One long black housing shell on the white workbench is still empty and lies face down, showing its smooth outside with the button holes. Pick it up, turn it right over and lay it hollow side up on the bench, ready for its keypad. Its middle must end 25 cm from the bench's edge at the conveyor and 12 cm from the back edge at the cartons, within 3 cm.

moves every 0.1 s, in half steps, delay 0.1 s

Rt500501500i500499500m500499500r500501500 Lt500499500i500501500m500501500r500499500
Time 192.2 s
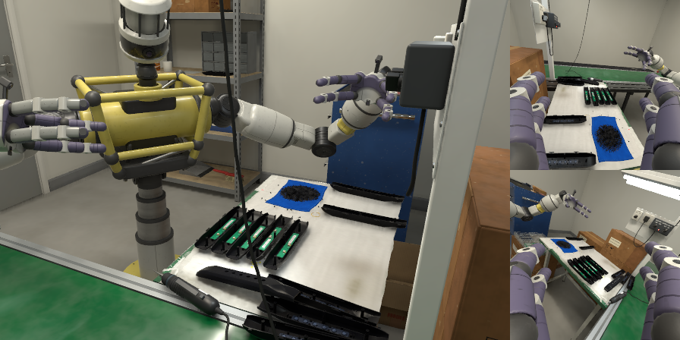C521 R399558468597507521522458412202t529383735i529616735m471616735r471384735e221606492 L576554555443507418418488556202t529617735i529383734m471383734r471617734e581631696

R502498502500502500500t500512500i500488500m500488500r500512500 L493502493504498503500t500488500i500512500m500512500r500488500
R506496503502504502500 L485504479512496504500i500512500m500512500r500488500
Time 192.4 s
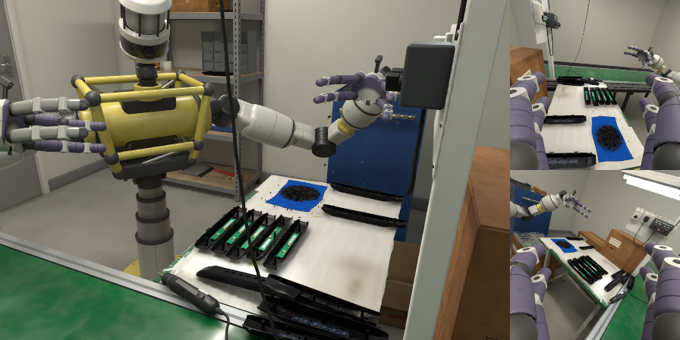C521 R399558468598507521522458412202t529384735i529615735m471615735r471385735e221606492 L576554555443507418418488556202t529616735i529384735m471384735r471616735e581631696

R509492508501506504500t500510499i500489499m500489499r500511499 L470506461519494507500t500490500i500511500m500511500r500489500
R513488508501510506500t500506499i500490499m500490499r500510499 L457510442525490508500t500494500i500511500m500511500r500489500
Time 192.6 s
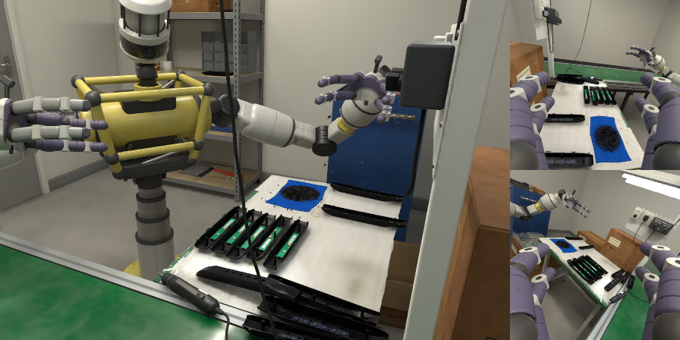C521 R400558468598508520521459411184t529395735i529605735m471605735r471395735e221606492 L574555552445510417417483554185t529606735i529395735m471395735r471605735e582630696

R516484513501510506500t500505500i500489500m500489500r500511500 L443516428527488508500t500495500i500511500m500511500r500489500
R518480515501512506500t500506500i500488500m500488500r500512500 L434516417529486509500t500494500i500511500m500511500r500489500
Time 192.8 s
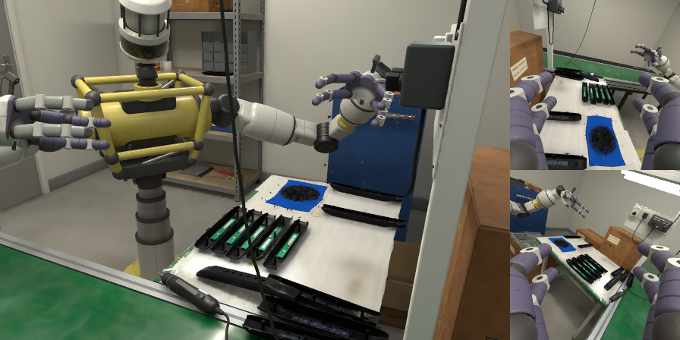C521 R402556469598510516519460410171t529400734i529597734m471597734r471403734e222603491 L567557543447518417416473547172t529601735i529403735m471403735r471597735e584623694

R518482513501512504500t500508500i500488500m500488500r500512500 L431518412527486506500t500493500i500511500m500511500r500489500
R520480517501512504500t500508500i500488500m500488500r500512500 L429516412525486506500t500492500i500511500m500511500r500489500
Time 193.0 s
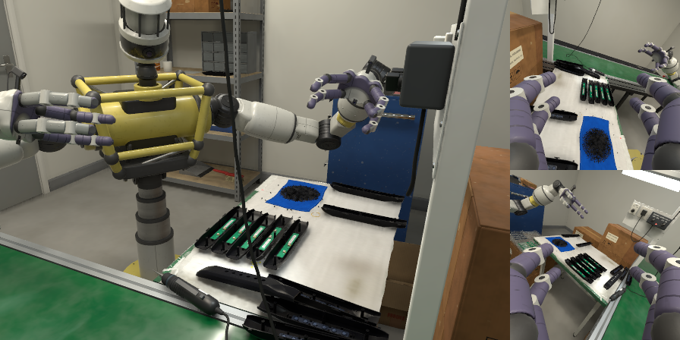C521 R405554471599512512516460410159t529404734i529589734m471589734r471411734e223601490 L560559534450526417415466540162t529596735i529409735m471409735r471591735e586618687

R520482515501512506500t500508500i500488500m500488500r500512500 L431518412526484504500t500492500i500511500m500511500r500489500
R520480515501510506500t500508500i500488500m500488500r500512500 L431518410526484504500t500492500i500511500m500511500r500489500
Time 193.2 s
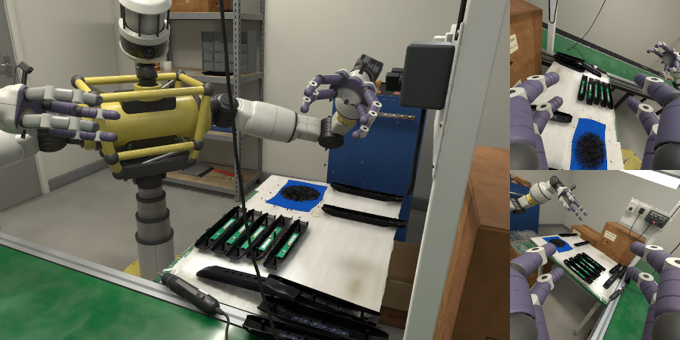C521 R407553472599515508513461409147t529409734i529582734m471582734r471418734e224600488 L553561525454534418414461532149t529591735i529416735m471416735r471583735e587615679

R520480515501510504500t500509500i500488500m500488500r500512500 L427516409524484502500t500491500i500512500m500512500r500488500
R520480515501510504500t500510500i500488500m500488500r500512500 L426518407524484502500t500491500i500512500m500512500r500488500
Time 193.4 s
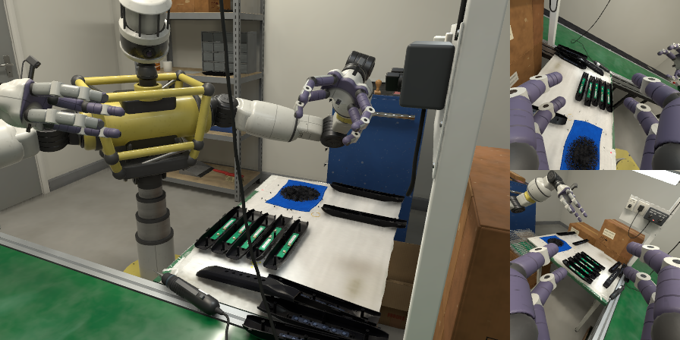C521 R408551473598516506512462408137t529414734i529576734m471576734r471424734e226599486 L548563518457539419413458526140t529587735i529422735m471422735r471578735e588613674

R521482518499512504500t500510500i500488500m500488500r500512500 L428518407524482500500t500491500i500512500m500512500r500488500
R522480516499512504500t500510500i500488500m500488500r500512500 L429518410524482500500t500491500i500512500m500512500r500488500
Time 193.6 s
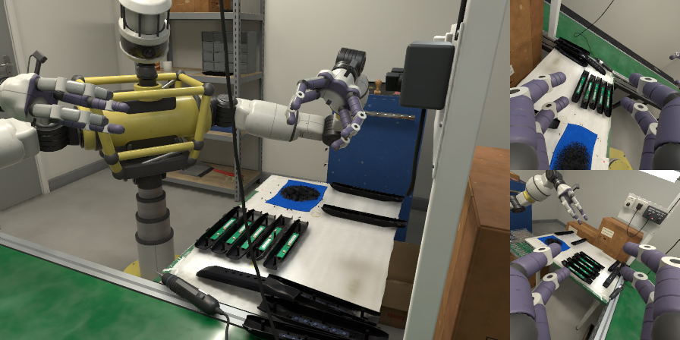C521 R411549474598518502509463408123t529420734i529569734m471569734r471431734e229598484 L541565509461546421412455517127t529581735i529429735m471429735r471571735e588608663

R522480516501510504500t500510500i500488500m500488500r500512500 L428516407524482500500t500490500i500512500m500512500r500488500
R522482516501510506500t500510500i500488500m500488500r500512500 L426518405523480498500t500490500i500512500m500512500r500488500
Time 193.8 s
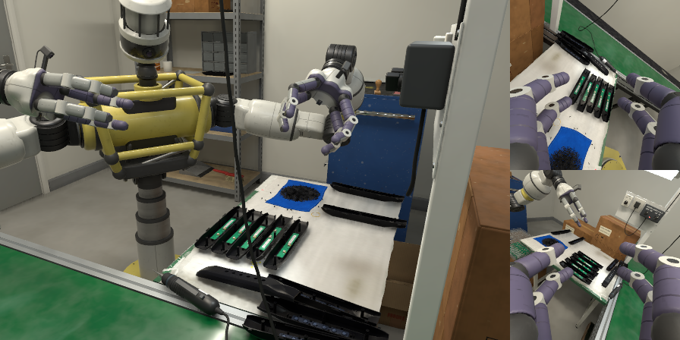C521 R413547476598520498506463407110t529426734i529562734m471562734r471438734e232596481 L534567499465554423412453507113t529575735i529436735m471436735r471564735e587604651

R520482515501510506500t500512500i500488500m500488500r500512500 L426518405523480498500t500490500i500512500m500512500r500488500
R520480515501510504500t500512500i500488500m500488500r500512500 L427516409521480497500t500489500i500512500m500512500r500488500
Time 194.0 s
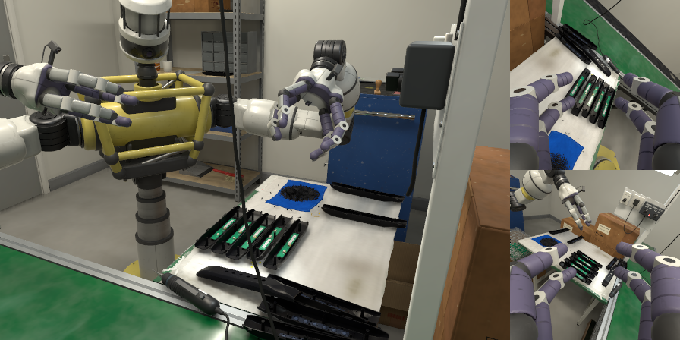C521 R416545478597523494503464407092t529435734i529553734m471553734r471447734e238594476 L525570487472562427412454495096t529567735i529445735m471445735r471555735e582596631

R522480516501510504500t500512500i500490500m500490500r500510500 L428518407521478497500t500488500i500512500m500512500r500488500e451438387
R522482516501510506500t500512500i500495500m500495500r500505500 L428518407521476495500t500488500i500505500m500505500r500495500
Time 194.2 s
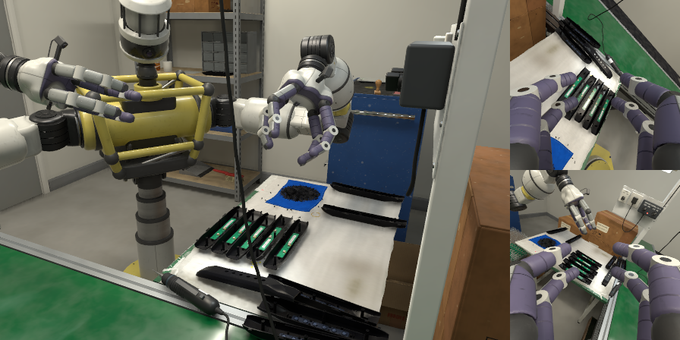C521 R418543479596525490500465406077t529443734i529546735m471546735r471454735e243592473 L518573478477569431412455484081t529559735i529453735m471453735r471547735e577589619

R520480517501510506500t500512500i500497500m500497500r500503500 L427516409521476495500t500488500i500505500m500505500r500495500
R520482515501510506500t500506500i500499500m500499500r500501500 L426518405519476495500t500487500
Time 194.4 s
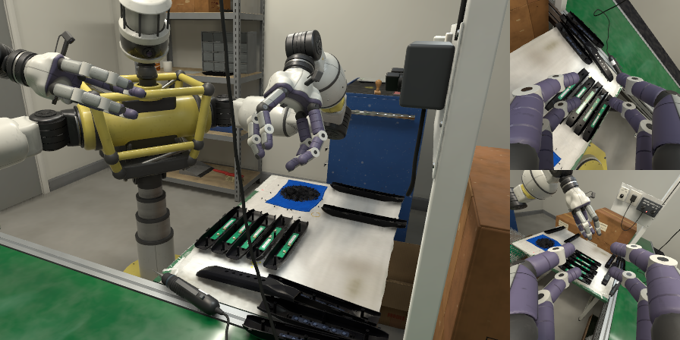C521 R420541480595527487497465406067t529451734i529544734m471544734r471456734e248589470 L511575469483575436413458474071t529552735i529455735m471455735r471545735e570582606

R522482516501510504500t500504499i500489498m500489498r500511498 L426520405519474495500t500497499i500507499m500507499r500493499
R524480516501510504500t500504500i500499500m500499500r500501500 L426520407517474495500t500491497i500517496m500517496r500483496e402438393
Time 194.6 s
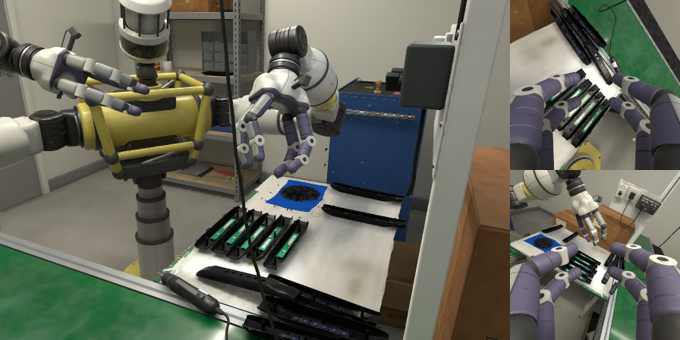C521 R422540481594529485495465406064t529453734i529543734m471543734r471457734e251587468 L506577462487578439415460466063t529546735i529457735m471457735r471543735e565580600

R522480516501510504500t500507499i500491498m500491498r500509498 L424520405517472493500t500495499i500505499m500505499r500495499
R522480516501510506500t500515497i500484496m500484496r500516496 L428520407515472492500t500489499i500509498m500509498r500491498
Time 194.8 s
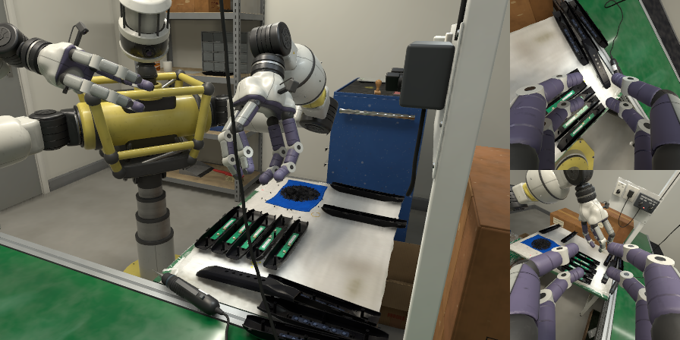C521 R424538483593531481492466406057t529456734i529539734m471539734r471461734e256584466 L498579452494583445418464455051t529543733i529467733m471467733r471533733e555573588

R522484516501510506500t500500501i500504501m500504501r500496501 L432534408515472492500t500501501i500490502m500490502r500510502
R524482514501510504500 L442550408513470492500t500503501
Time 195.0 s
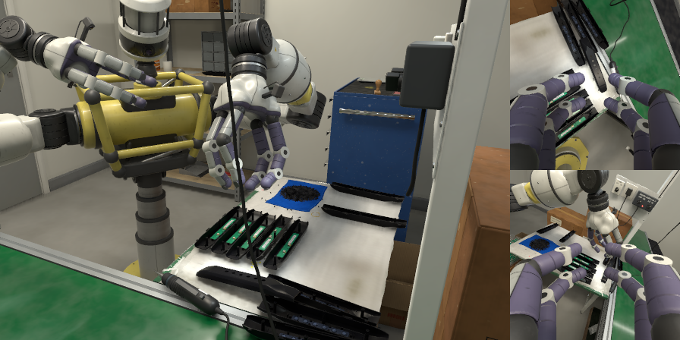C521 R427536484591534477489466406039t529465733i529529732m471529732r471471732e265577462 L490583440502588453424471442045t529537733i529467733m471467733r471533733e534565573

R521480518501510504500t500493502 L458566420511468492500
R521480518501510506500 L472582433509468493500e397502445
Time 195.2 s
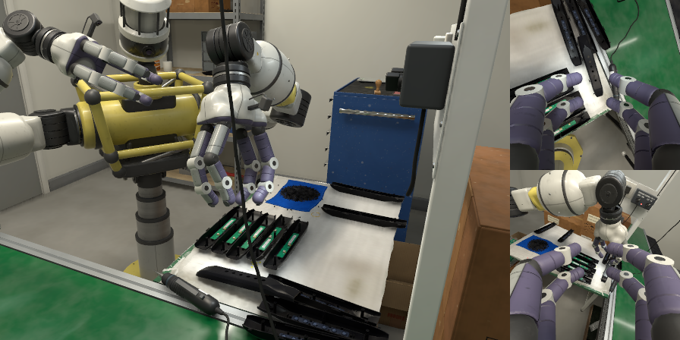C521 R429534486590535474486467407057t529458735i529541734m471541734r471459734e270573461 L485589432508591460430477433057t529542734i529459734m471459734r471541734e520563564

R522482516501510506500e550454492 L490586448509468493500e410508455
R518484511499510504500 L502576464509468493500e420512467
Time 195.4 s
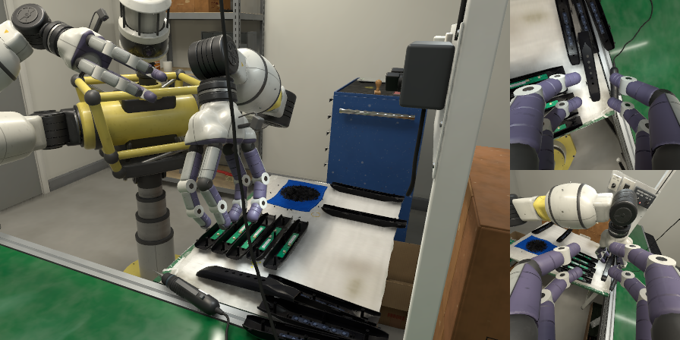C521 R432533487588538471484467407058t529458735i529542735m471542735r471458735e277568460 L485599427513593466438482424058t529542734i529458734m471458734r471542734e509563559

R513484510500508502500 L503554478505474493500e437506474
R511490510500506502500 L504538486503480494500
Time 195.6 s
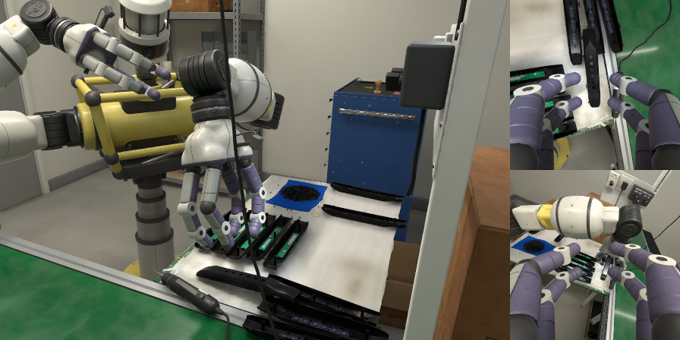C521 R433531488587539468481466408058t529458735i529542735m471542735r471458735e278566460 L485604425517594471444485418058t529542734i529458734m471458734r471542734e504563557

R508500503 L506528491501488496500
R504496501500500500500 L503508494
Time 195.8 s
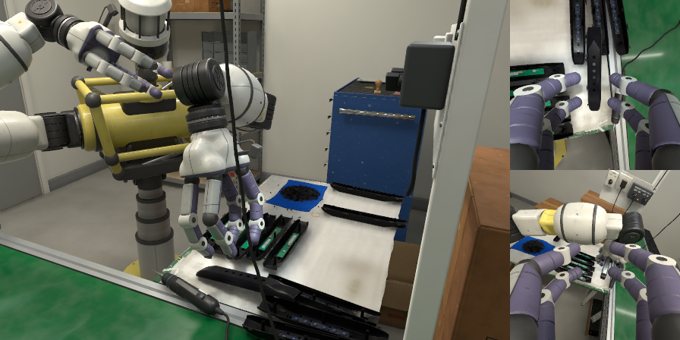C521 R434531488585540467480467408058t529458735i529542735m471542735r471458735e282563459 L486608424520594474449487415058t529542734i529458734m471458734r471542734e498564555

hold
hold
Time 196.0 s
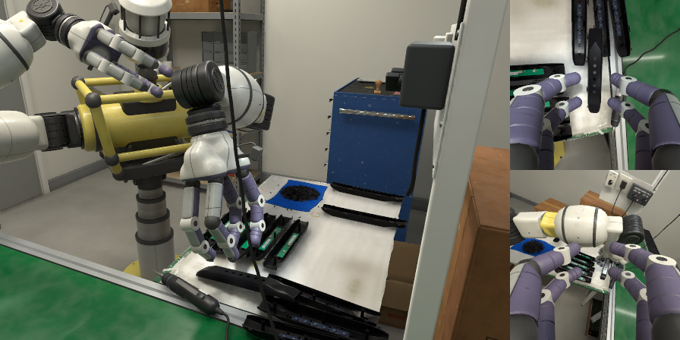C521 R434530489586540467480467408058t529458735i529542735m471542735r471458735e283563459 L486608424521594473450487414058t529542734i529458734m471458734r471542734e497564555

L502506498
R500500500500500500500
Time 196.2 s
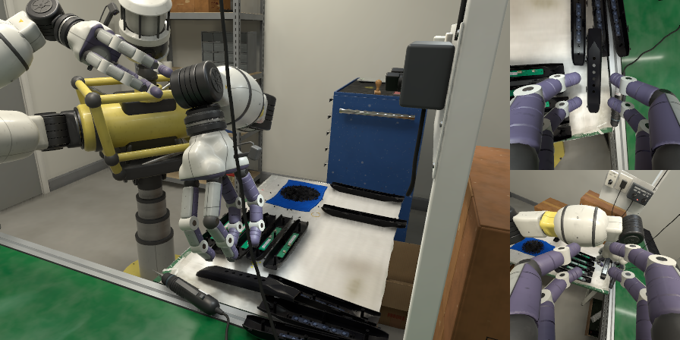C521 R434531489586540467480467408058t529458735i529542735m471542735r471458735e283563459 L486608424521594473450487415058t529542734i529458734m471458734r471542734e498565555

hold
L500498500
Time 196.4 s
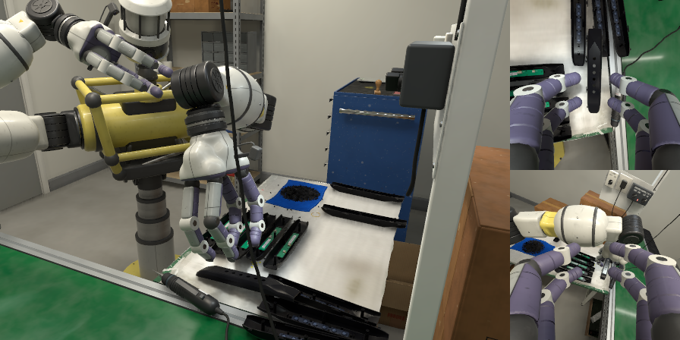C521 R434530489586540467480467408058t529458735i529542735m471542735r471458735e283563459 L486608424521594473450487415058t529542734i529458734m471458734r471542734e498564555

L500500500
hold
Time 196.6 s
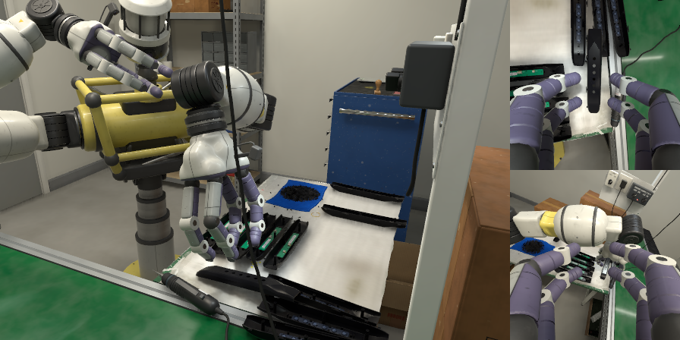C521 R434530489585540467480467408058t529458735i529542735m471542735r471458735e283563459 L486608424521594473450487415058t529542734i529458734m471458734r471542734e498564555

hold
hold
L505516497501500504500
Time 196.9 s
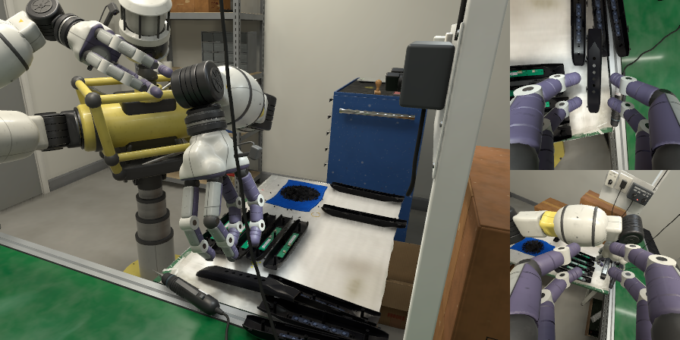C521 R434530489585540467480467408058t529458735i529542735m471542735r471458735e283563459 L486608424521594473450487415058t529542734i529458734m471458734r471542734e498564555

L507532493503502507500
L512550488502502511500
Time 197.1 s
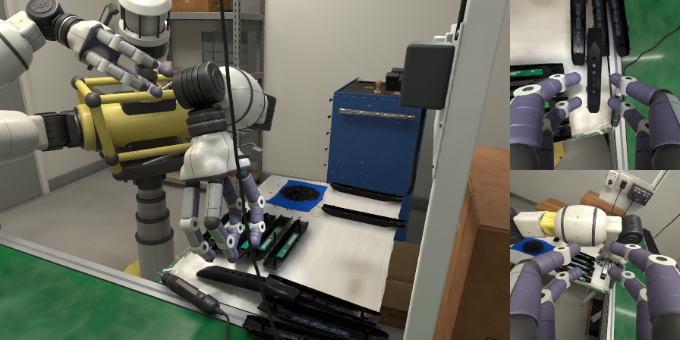C521 R434530489585540467480467408058t529458735i529542735m471542735r471458735e283563459 L487611423519595474450486415058t529542734i529458734m471458734r471542734e498566555

L512556486502502512500
L514554486500502510500
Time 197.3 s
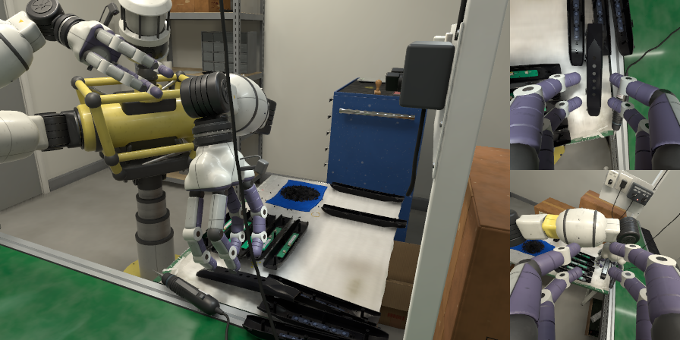C521 R434530489585540467480467408058t529458735i529542735m471542735r471458735e283563459 L488617422514596475450485415058t529542734i529458734m471458734r471542734e498569554

L512546488501502506500
L508534491
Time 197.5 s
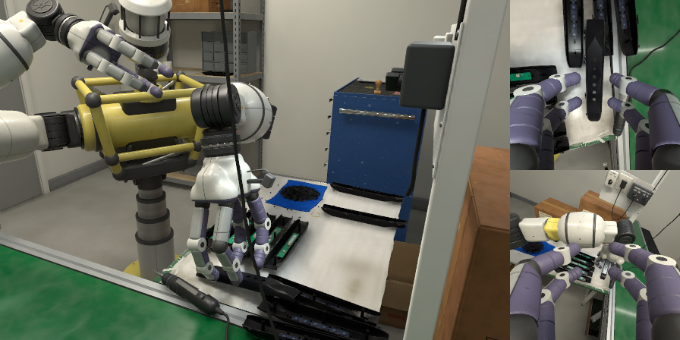C521 R434530489585540467480467408058t529458735i529542735m471542735r471458735e283563459 L489621421512596475449484415058t529542734i529458734m471458734r471542734e498571554

L505522493
L503512496498500500500
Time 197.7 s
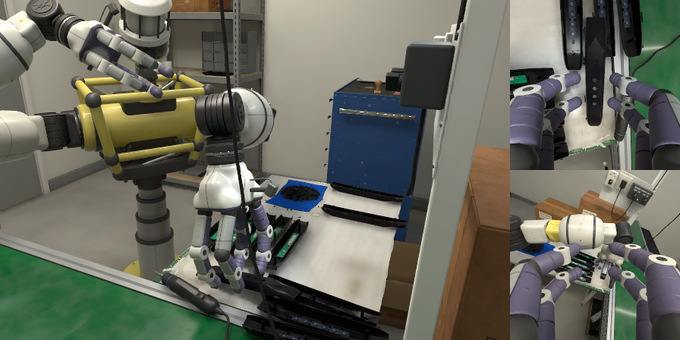C521 R434530489585540467480467408058t529458735i529542735m471542735r471458735e283563459 L489624420511596475449484415058t529542734i529458734m471458734r471542734e497573554

hold
L500504500
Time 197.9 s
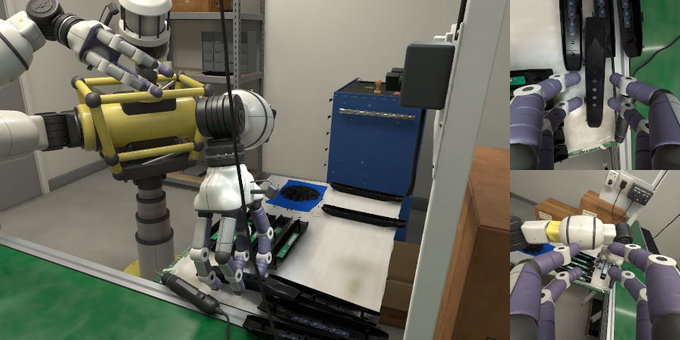C521 R434530489585540467480467408058t529458735i529542735m471542735r471458735e283563459 L489625420511596475449484415058t529542734i529458734m471459734r471542734e498573553

hold
Lt500495500i500505500m500504501r500495500
R502500500 Lt500489500i500511500m500510501r500489500
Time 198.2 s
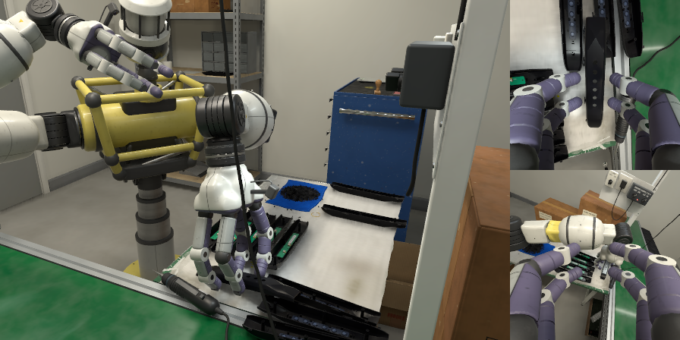C521 R434530489585540467480467408058t529458735i529542735m471542735r471458735e283563459 L489625420511596475449484415058t529542734i529458734m471459734r471542734e498573554

R502500498 Lt500489500i500511500m500511500r500489500
R504500499 Lt500490500i500511500m500512500r500489500
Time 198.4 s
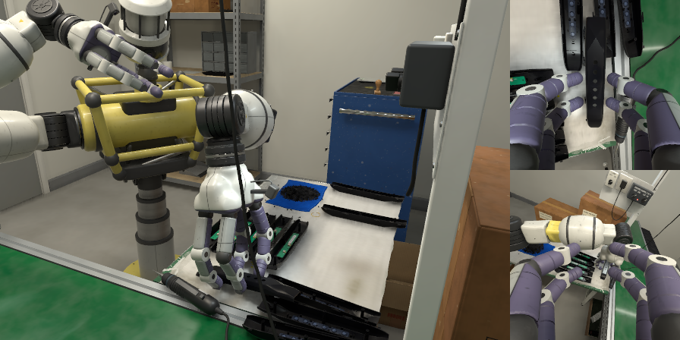C521 R434530489585540467480467408058t529458735i529542735m471542735r471458735e283563459 L489625420511596475449484415040t529532734i529467734m471467734r471533734e498574554

Lt500498499i500504499m500504499r500496499
R502502500 Lt500494498i500510497m500510497r500490497
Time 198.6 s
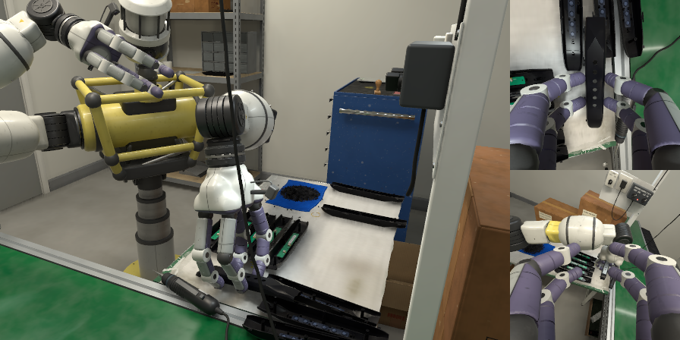C521 R434530489585540467480467408058t529458735i529542735m471542735r471458735e283563459 L489625420511596475449484415037t529531735i529468735m471468735r471532735e498574554

R502502498 Lt500489496i500517494m500517494r500483494
R504502499 Lt500488496i500517494m500517494r500482494
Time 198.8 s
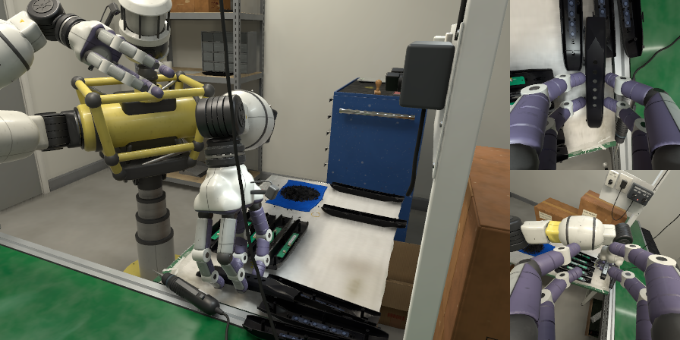C521 R434531489585540467480467408058t529458735i529542735m471542735r471458735e283563459 L489625420511596475449484415036t529531734i529469734m471469734r471531734e498574554

L500498500
L500486500t500493497i500511496m500511496r500489496
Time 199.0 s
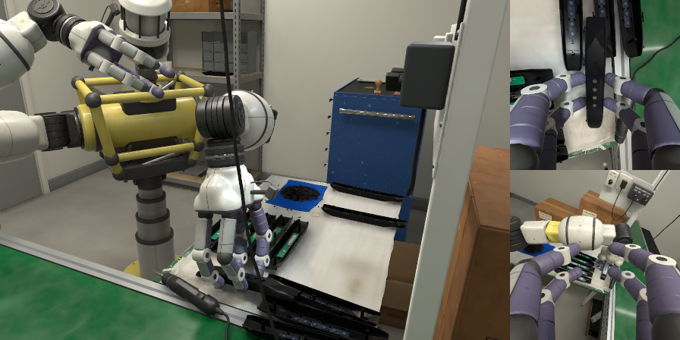C521 R435531489585540467480467408058t529458735i529542735m471542735r471458735e284563459 L489625420511596475449484415035t529530734i529469734m471469734r471531734e498574554

R502500500 L500466502
R504500501 L501438506499500504500i500512496m500512496r500488496
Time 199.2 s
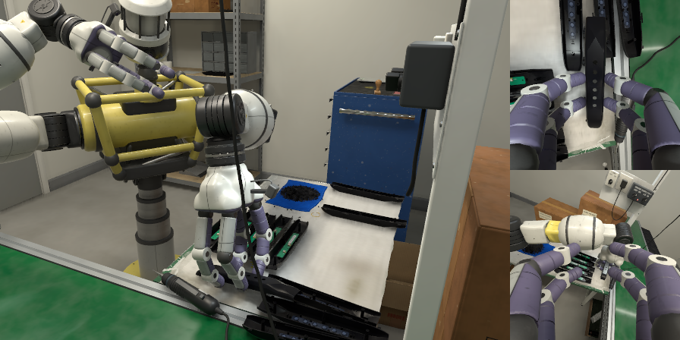C521 R435531489585540467480467408058t529458735i529542735m471542735r471458735e284563459 L490623420511596475449484415036t529530734i529469734m471469734r471531734e498573554

L502418511499500508500t500493498i500511497m500511497r500489497
R502502498 L507404517500500512500i500512496r500488496e498440514
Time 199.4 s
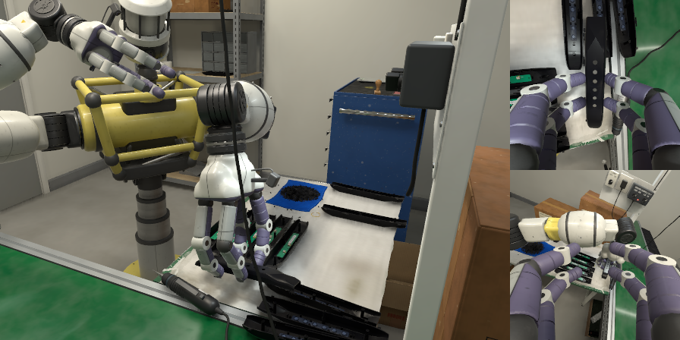C521 R435531489585540467480467408058t529458735i529542735m471542735r471458735e284563459 L489616421509596475450482415036t529530734i529469734m471469734r471531734e497570554

R502502498 L510398526499500516500i500511497r500489497
R504502501 L518392537499500518500t500492497i500513496m500513496r500487496
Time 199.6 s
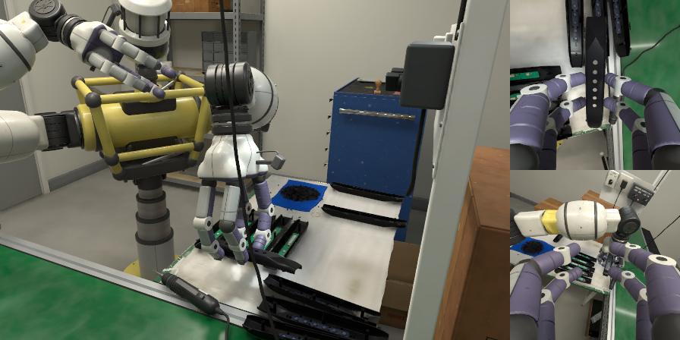C521 R436531488585540467480467408058t529458735i529542735m471542735r471458735e284563459 L490606423505597475450480416036t529530734i529469734m471469734r471531734e497565555

L523400546501500518500t500490497i500515495m500515495r500485495
R504502499 L526408555501500516500t500489496i500517494m500517494r500483494
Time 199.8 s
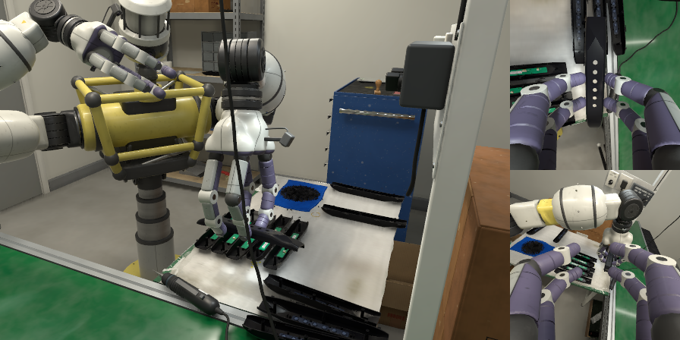C521 R436531489586540467480467408058t529458735i529542735m471542735r471458735e284563459 L492593428497596474452476416036t529530734i529469734m471469734r471531734e503557558

R504502499 L527410561501500518500
R516504501498502498500 L530414566501500518500
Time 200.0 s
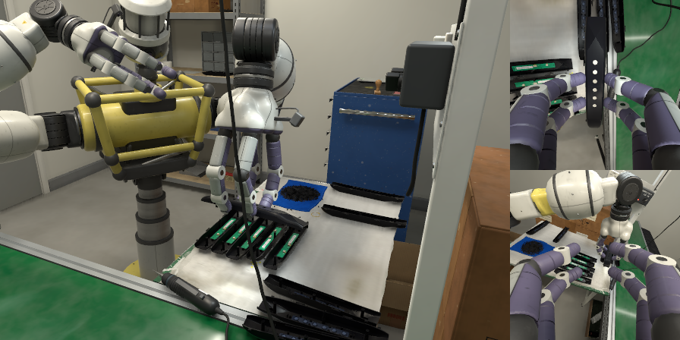C521 R436531488586540467480467408058t529458735i529542735m471542735r471458735e285563459 L494585432493596474453474416035t529530733i529469734m471469734r471531734e506556560

R529512497496506497500 L534414568501500518500m500516495e563472538
R547520495495508495500 L530416568501502518500e553470537
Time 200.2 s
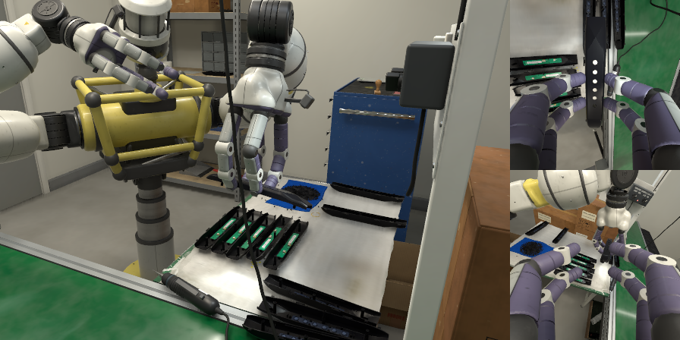C521 R438532488586539466479466408058t529458735i529542735m471542735r471458735e285563458 L497576439488595473455470416035t529530733i529469734m471469734r471531734e513554564

R564524494493510493500 L531414570503502519500e543470537
R579530490493512493500 L532416568503502519500e535470532
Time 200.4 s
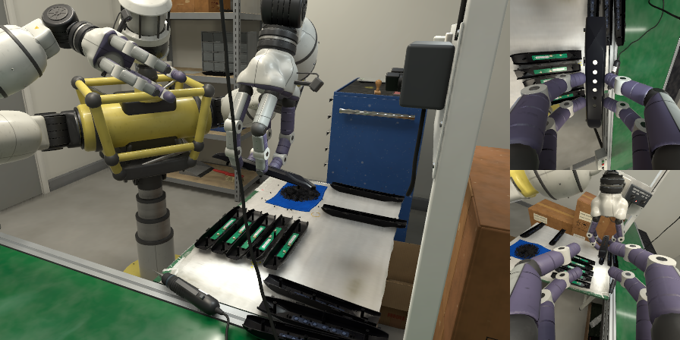C521 R443534488585537463476465410058t529458735i529542735m471542735r471458735e289563458 L499567446482594472457467416035t529530733i529469734m471469734r471531734e520552568

R587532486493512493500 L532416568503500519500
R590532482491510491500 L526424563501500518500
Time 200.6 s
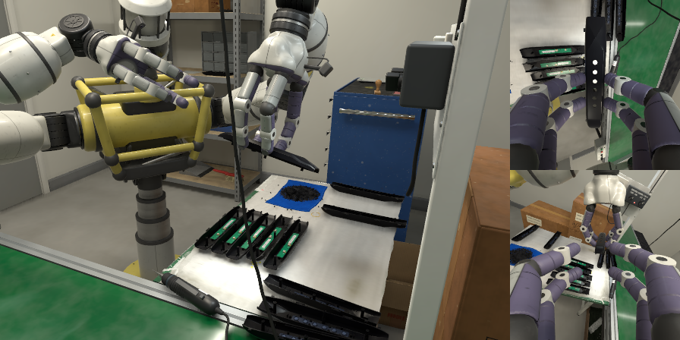C521 R452537486584534458471464412059t529458735i529542735m471542735r471458735e297563457 L502559453476593473458465416035t529530733i529469734m471469734r471531734e525549572

R587534475491510491500 L522436552501502518500
R586534467495508493500e566520494 L518456537502502514500e517476521
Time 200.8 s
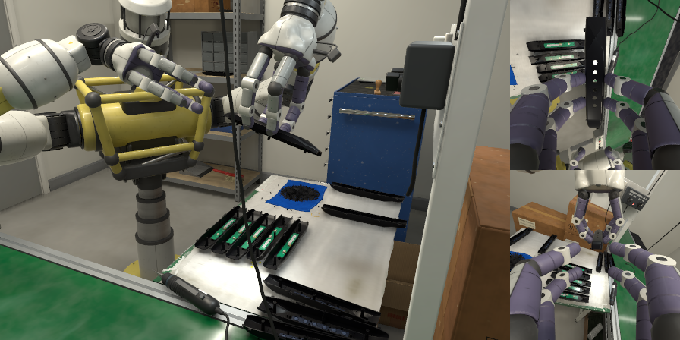C521 R463541483583530453466462414059t529458735i529542735m471542735r471458735e310565455 L505549461469591472461461416035t529530733i529469734m471469734r471531734e530546576

R581528462497504495500e556520495 L512470526502500511500e511470520
R569520460e541522496 L504484513e506480513
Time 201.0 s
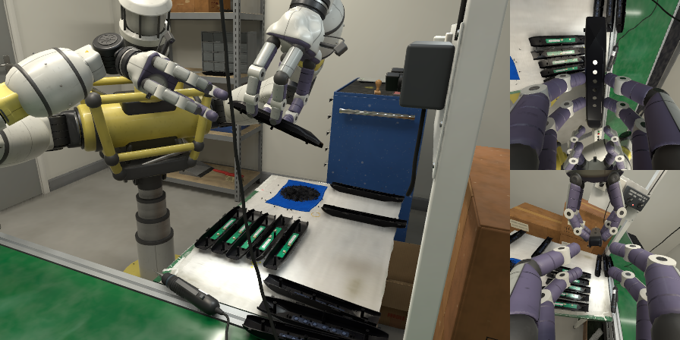C521 R470543480583528451463461415059t529458735i529542735m471542735r471458735e313566455 L506546463466590473462460416035t529530733i529469734m471469734r471531734e531545578

R561522463498500498500e535524497
R550516467e527520498
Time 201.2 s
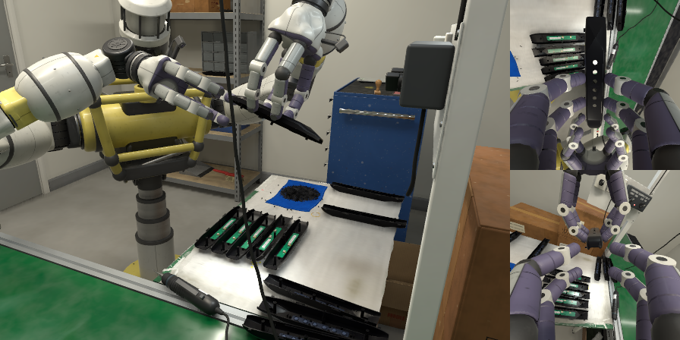C521 R479546475582528451463461416059t529458735i529542735m471542735r471458735e320568455 L507545464465590473463460416035t529530733i529469734m471469734r471531734e532542579

R536514477e518516499 Lt500494499i500511497m500511497r500489497
R525508482
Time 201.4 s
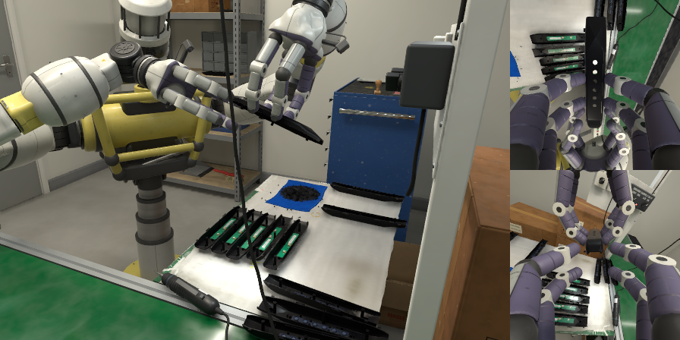C521 R483547473583527451463461416059t529458735i529542735m471542735r471458735e322570455 L507545464465590473463460416035t529530734i529469734m471469734r471531734e532542579

R518506489 Lt500494498
L500500500
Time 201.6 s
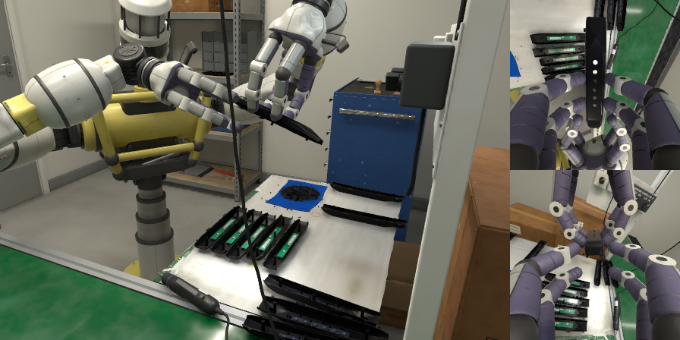C521 R485548472583527451463461416059t529458735i529542735m471542735r471458735e323570455 L507545464465590473463460416036t529531734i529469734m471469734r471531734e532542579

hold
R498500500
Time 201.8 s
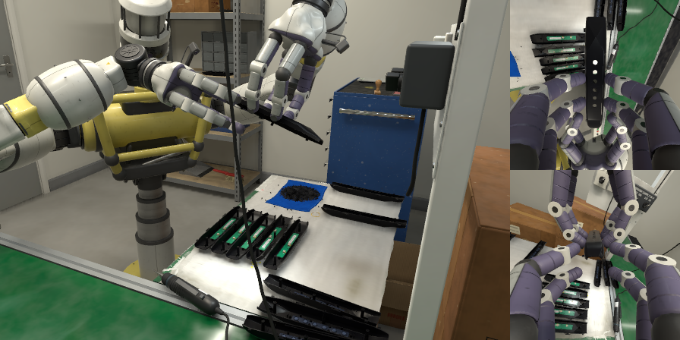C521 R486548471583527451463461416059t529458735i529542735m471542735r471458735e324571455 L507545464465590473463460416036t529531734i529469734m471469734r471531734e532542579

hold
hold
